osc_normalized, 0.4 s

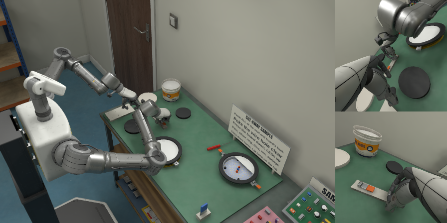R 693 49 40, 0 21 -98, 100 -10 -2, 2, tips 18 38 122, 20 63 123, 7 47 74, -11 44 66. L 556 175 115, 0 0 -100, -82 57 0, 17, tips 16 -28 122, 17 -74 123, 7 -47 80, -11 -43 71. Base. Camera -85 -1174 1402, 42 62 -66, 83 -56 0

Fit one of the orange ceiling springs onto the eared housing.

[0.002, -0.002, 0.194, 0.000, 0.000, 0.000, 1.00, 0.002, 0.006, 0.002, 0.000, 0.000, 0.000, 0.000, 0.004, -0.030, 0.000, 0.007, -0.019, 0.000, 0.000, 0.000, 0.000, 0.000, 0.000, 0.69, 0.000, 0.000, 0.000, 0.000, 0.000, 0.000, 0.000, 0.000, 0.000, 0.000, 0.000, 0.000, 0.000, 0.000, 0.000]
